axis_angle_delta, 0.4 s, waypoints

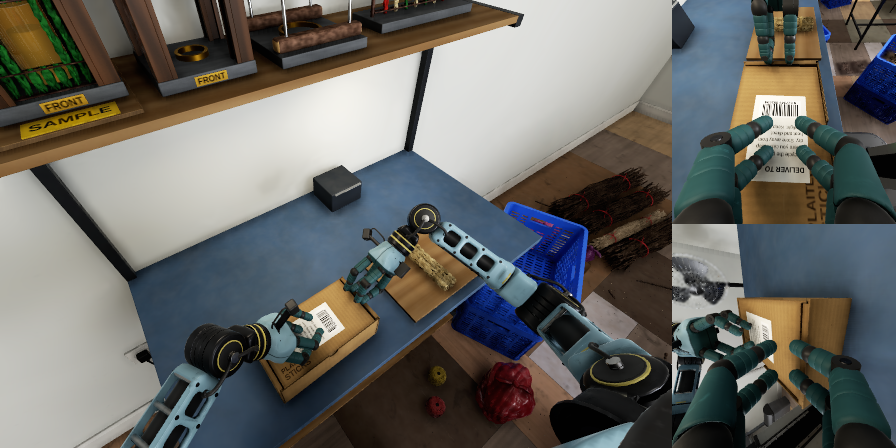R 482 -149 103, -2 81 -58, 2 -58 -81, 12, tips 18 -15 131, 19 13 131, -19 13 131, -19 -15 131. L 467 -9 106, 4 -71 -70, -100 -3 -3, 22, tips 19 19 131, 19 -19 131, -19 -19 131, -19 22 132. Base. Camera 202 112 743, 55 -40 -74, -58 -81 0

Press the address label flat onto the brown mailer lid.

right position: 0.0 0.0 -0.4; rotation: -0.80 0.61 0.00 0.4; gripper: 2.5; thumb: 0.0 0.0 0.0; index: 0.0 1.3 0.2; middle: 0.0 1.3 0.3; ring: 0.0 0.0 0.0
left position: 0.0 2.0 -0.3; rotation: 0.85 -0.02 -0.53 0.4; gripper: 2.2; thumb: 0.0 0.0 0.0; index: 0.0 0.0 -0.1; middle: 0.0 0.0 0.0; ring: 0.0 -0.2 0.0
base: 0.0 0.0 0.0
